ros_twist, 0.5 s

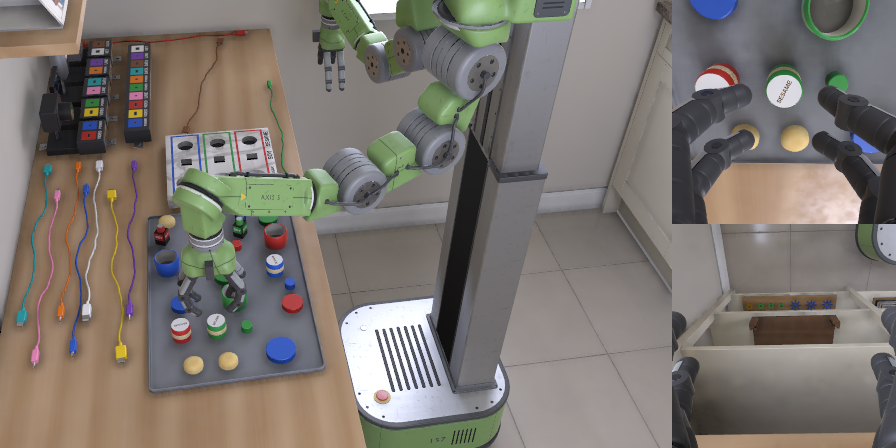R 188 -542 5, 0 0 -100, 0 100 0, 126, tips 18 -74 147, 18 74 147, -18 74 147, -18 -74 147. L 567 381 95, 0 0 -100, -100 0 0, 43, tips 18 30 147, 18 -30 146, -18 -30 146, -18 30 146. Base. Camera 545 1385 1157, -15 -74 -66, -98 17 3

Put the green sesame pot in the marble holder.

right_twist: {linear: {x: -0.001, y: 0.000, z: -0.015}, angular: {x: 0.00, y: 0.00, z: 0.00}}
right_gripper: {position: 0.126}
right_thumb: {thumb_x: 0.000, thumb_y: 0.000, thumb_z: 0.000}
right_index: {index_x: 0.000, index_y: 0.000, index_z: 0.000}
right_middle: {middle_x: 0.000, middle_y: 0.000, middle_z: 0.000}
right_ring: {ring_x: 0.000, ring_y: 0.000, ring_z: 0.000}
left_twist: {linear: {x: -0.001, y: 0.000, z: -0.016}, angular: {x: 0.00, y: 0.00, z: 0.00}}
left_gripper: {position: 0.043}
left_thumb: {thumb_x: 0.000, thumb_y: 0.000, thumb_z: 0.000}
left_index: {index_x: 0.000, index_y: 0.000, index_z: 0.000}
left_middle: {middle_x: 0.000, middle_y: 0.000, middle_z: 0.000}
left_ring: {ring_x: 0.000, ring_y: 0.000, ring_z: 0.000}
cmd_vel: {linear: {x: 0.000, y: 0.000}, angular: {z: 0.000}}
